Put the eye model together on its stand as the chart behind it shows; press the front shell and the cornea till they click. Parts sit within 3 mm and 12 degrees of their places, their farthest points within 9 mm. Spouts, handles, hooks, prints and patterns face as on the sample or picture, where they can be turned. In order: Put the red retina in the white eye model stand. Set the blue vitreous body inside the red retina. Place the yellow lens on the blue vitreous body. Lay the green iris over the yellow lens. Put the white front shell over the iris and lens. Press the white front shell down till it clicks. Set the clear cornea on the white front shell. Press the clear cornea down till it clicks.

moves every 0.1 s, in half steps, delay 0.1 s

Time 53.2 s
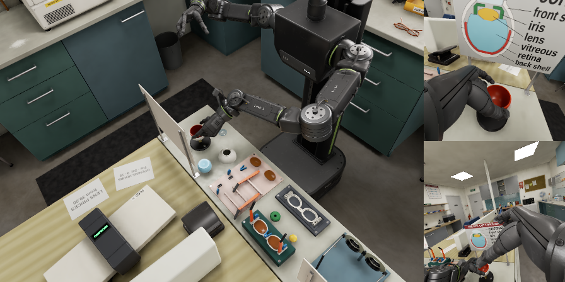C552 R462665504522542412418460460080t513490603i518589604m503590605r489590602l476588586e482707606 L456733444431566530540500592046t513500605i513421605m505463556r492465550l482467545e556694410

Lm500500505r500500503
Lm500500504r500500503
Ll500500502
hold
Lr500501501
hold
Lr500501501
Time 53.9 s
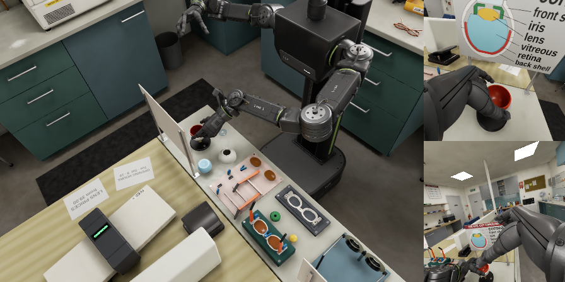C552 R462665504522542412418460460080t513490603i518589604m503590605r489590602l476588586e482707606 L456733444431566530540500592048t513502605i513420605m505463562r492466555l482468550e556694410

hold
L504490498
L504478498
L508468488i500501500e508480492
L519468471500496500500t500491501i500509501r500500499l500499500e523478485
L530476449500488500500t500498500i500502500r499500500e533478477
L543486430500474498500t500494500i500506500e535486477
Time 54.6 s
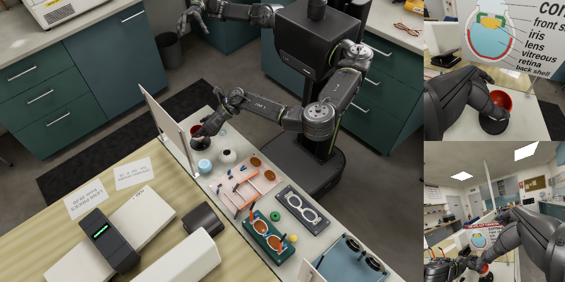C552 R462665504522542412418460460080t513490603i518589604m503590605r489590602l476588586e482707606 L458728440430566529538500593040t513497605i513425606m505463562r492466555l482467550e559691408

L550494416498464496500t500482499i501517499m500500498r500499498l500500498e533492479
L554502408498458494500t500499500i500501500m500500501r500500501l500501500e535496479
L554508408498456494500t500507499i500492499m500500501l500500501e527500485
L554516410498454494500e527504485
L547522418498460496500e520510489
